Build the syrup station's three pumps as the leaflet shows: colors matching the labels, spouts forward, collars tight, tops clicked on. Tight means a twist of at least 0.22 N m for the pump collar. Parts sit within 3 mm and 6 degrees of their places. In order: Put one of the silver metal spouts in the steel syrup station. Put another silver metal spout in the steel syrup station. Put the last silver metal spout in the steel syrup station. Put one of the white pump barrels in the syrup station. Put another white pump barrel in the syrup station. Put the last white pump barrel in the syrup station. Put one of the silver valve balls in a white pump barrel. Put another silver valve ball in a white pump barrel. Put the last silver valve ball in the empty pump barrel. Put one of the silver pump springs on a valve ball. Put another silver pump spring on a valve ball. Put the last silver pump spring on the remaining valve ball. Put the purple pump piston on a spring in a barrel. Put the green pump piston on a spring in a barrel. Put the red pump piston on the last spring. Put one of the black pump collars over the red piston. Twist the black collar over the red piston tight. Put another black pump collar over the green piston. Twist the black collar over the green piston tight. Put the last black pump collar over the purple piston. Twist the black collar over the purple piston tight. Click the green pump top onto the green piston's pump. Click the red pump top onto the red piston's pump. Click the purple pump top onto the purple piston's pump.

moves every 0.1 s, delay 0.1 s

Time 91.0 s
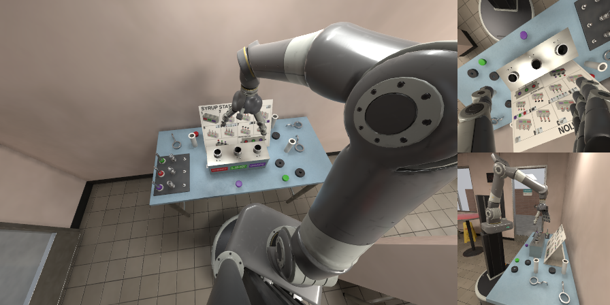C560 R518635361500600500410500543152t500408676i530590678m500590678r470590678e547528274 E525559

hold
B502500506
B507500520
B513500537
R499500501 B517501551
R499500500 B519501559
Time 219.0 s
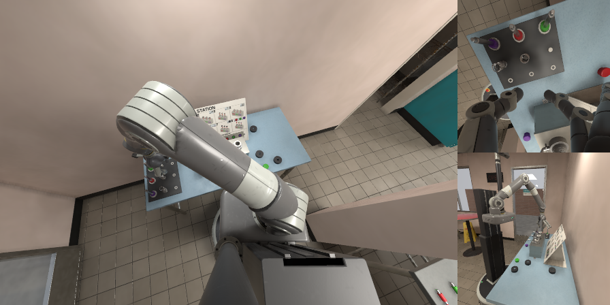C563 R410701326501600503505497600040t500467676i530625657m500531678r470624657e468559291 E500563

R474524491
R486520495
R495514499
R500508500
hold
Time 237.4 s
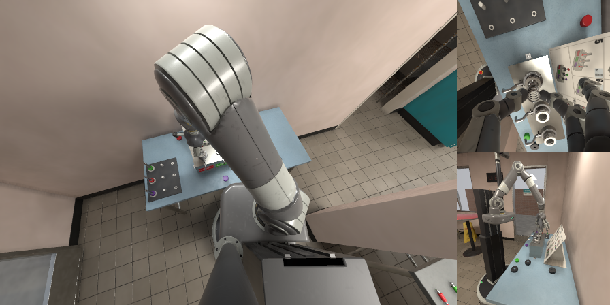C563 R461685346499600502502498600018t500478675i530595677m500520677r470595676e492539291 E500563

R500499500
hold
hold
hold
hold
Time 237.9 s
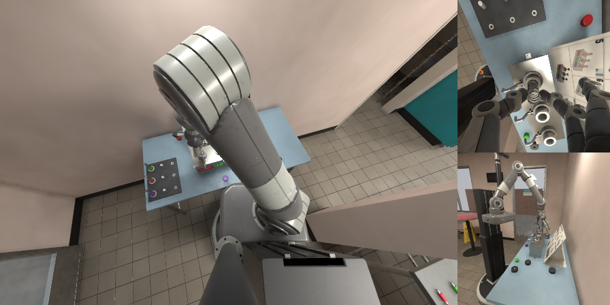C563 R461685346499600502503498600018t500478675i530595677m500519677r470595676e491539291 E500563

hold
R501499499
R501500499
R500501499
R500503499
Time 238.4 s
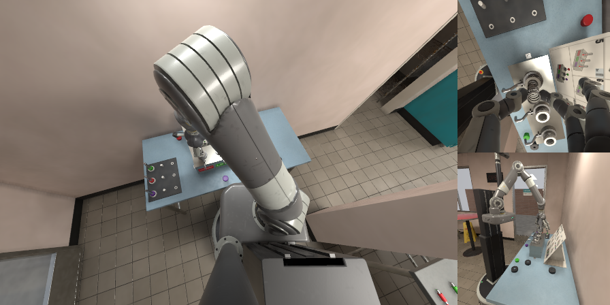C563 R461685346499600502502498600018t500478675i530595677m500519677r470595676e492538291 E500563

R500505499
R501506499
R500500500
hold
hold
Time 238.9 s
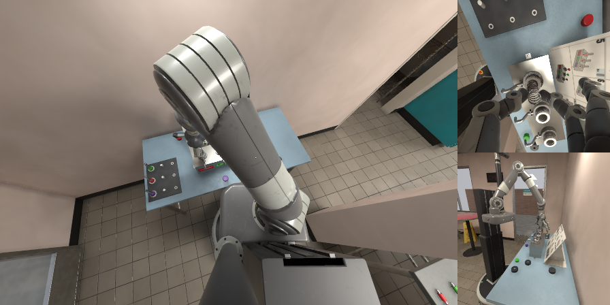C563 R461686346499600502502498600018t500478675i530595677m500520677r470595676e492539291 E500563

hold
hold
hold
R500500499
R501498499
R501496499
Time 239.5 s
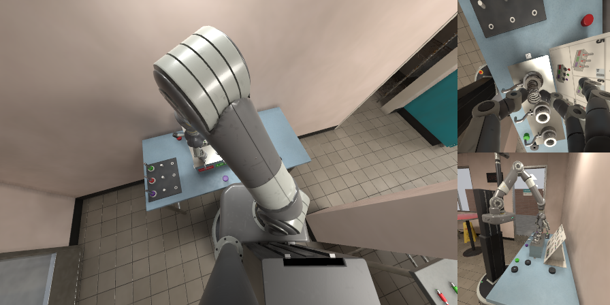C563 R461686346499600502502498600018t500478675i530595677m500520677r470595676e492539291 E500563

R500495500
R500495500501500500500
R501497500501500502500
R503499500501500505500
R505499500502500507500
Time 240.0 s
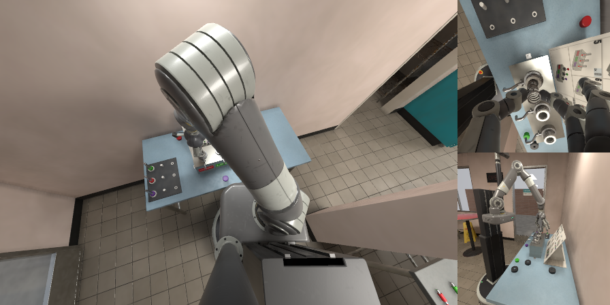C563 R461684346498600503502497600018t500478675i530595677m500519677r470595676e494537290 E500563

R505499500502500508500
R504499499502500508500
R504499499502501508500
R505499500502501508500
R505499500502500508500
